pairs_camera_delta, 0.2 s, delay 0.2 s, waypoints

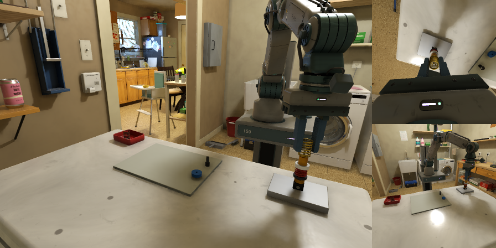R 262 47 455, 0 95 30, -100 -3 9, 24. Camera 307, 0 -95 -30

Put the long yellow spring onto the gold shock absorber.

position x=+0 y=+14 z=+4 rotation rx=-0.1 ry=+0.0 rz=+0.0 grip=-24
